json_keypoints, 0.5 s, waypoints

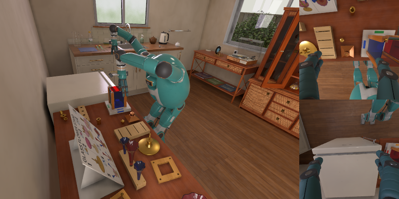R 324 -414 330, 0 0 -100, 0 100 0, 126, tips 0 -75 146, 12 74 147, -12 74 147. L 471 149 245, 0 6 -100, -12 -99 -6, 126, tips 0 75 145, 12 -74 146, -12 -74 146. Base. Camera 818 1031 737, -47 -72 -51, -86 51 8
{"right": {"points": [323.5, -414.8, 449.9, 323.8, -487.4, 329.7, 323.9, -341.3, 330.1], "thumb": [0.0, -74.9, 145.6], "index": [11.5, 73.7, 146.7], "middle": [-11.5, 73.7, 146.7]}, "left": {"points": [470.9, 141.2, 364.7, 462.5, 76.6, 240.2, 479.6, 221.4, 249.6], "thumb": [0.0, 75.3, 145.5], "index": [11.5, -74.3, 146.2], "middle": [-11.5, -73.6, 146.5]}, "base": [0.0, 0.0, 0.000]}

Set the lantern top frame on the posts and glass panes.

{"right": {"points": [323.4, -414.7, 449.9, 323.8, -487.5, 329.7, 323.8, -341.4, 330.0], "index": [11.5, 73.6, 146.8], "middle": [-11.5, 73.6, 146.8]}, "left": {"points": [489.7, 338.2, 364.2, 479.5, 271.4, 241.0, 500.6, 415.8, 247.5], "thumb": [0.0, 74.7, 146.0], "index": [11.5, -74.2, 146.3], "middle": [-11.5, -73.5, 146.5]}, "base": [0.1, 0.0, 0.000]}
